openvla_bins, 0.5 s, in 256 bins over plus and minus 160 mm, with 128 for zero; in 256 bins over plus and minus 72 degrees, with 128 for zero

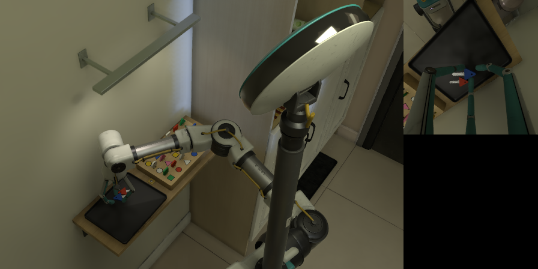R -309 233 1745, -6 69 72, -97 -22 13, 32, tips 0 -23 200, 18 11 199, -20 13 200. Base. Camera 1514, 3 -67 -74

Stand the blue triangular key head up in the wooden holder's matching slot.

212 101 144 130 100 96 41 128 128 128 128 128 128 128 128 128 128 128 128
